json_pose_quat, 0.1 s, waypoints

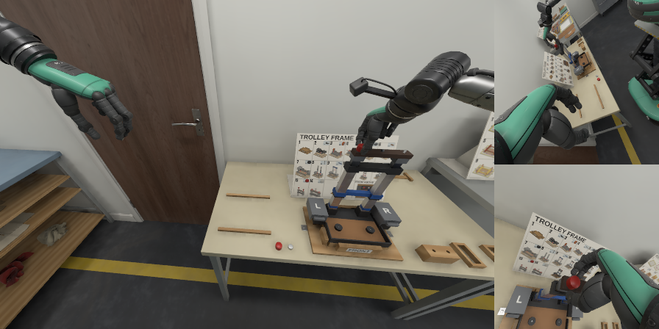R 548 -287 1122, 1 1 -100, 96 -30 0, 31, tips 15 24 124, 23 69 125, 7 70 126, -10 40 61, -22 39 56. L 408 335 1211, 0 0 -100, -17 99 0, 38, tips 15 -20 125, 24 -73 125, 7 -74 126, -10 -40 66, -21 -39 60. Base. Head 5 35. Camera 117 8 1375, 78 7 -62, 9 -100 -1
{"right": {"position": [0.548, -0.287, 1.122], "rotation": [0.003, -0.805, -0.593, -0.007], "gripper": 0.031, "thumb": [0.015, 0.024, 0.124], "index": [0.023, 0.069, 0.125], "middle": [0.007, 0.070, 0.126], "ring": [-0.010, 0.040, 0.061], "little": [-0.022, 0.039, 0.056]}, "left": {"position": [0.408, 0.335, 1.211], "rotation": [0.001, -0.085, 0.996, -0.001], "gripper": 0.038, "thumb": [0.015, -0.020, 0.125], "index": [0.024, -0.073, 0.125], "middle": [0.007, -0.074, 0.126], "ring": [-0.010, -0.040, 0.066], "little": [-0.021, -0.039, 0.060]}, "base": [0.000, 0.000, 0.000], "head": [0.089, 0.604]}

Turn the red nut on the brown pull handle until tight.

{"right": {"position": [0.548, -0.287, 1.121], "rotation": [0.006, -0.749, -0.663, -0.003], "index": [0.023, 0.070, 0.125], "ring": [-0.010, 0.040, 0.064], "little": [-0.022, 0.039, 0.058]}, "left": {"rotation": [0.006, -0.085, 0.996, -0.001], "gripper": 0.039, "ring": [-0.010, -0.040, 0.065]}}
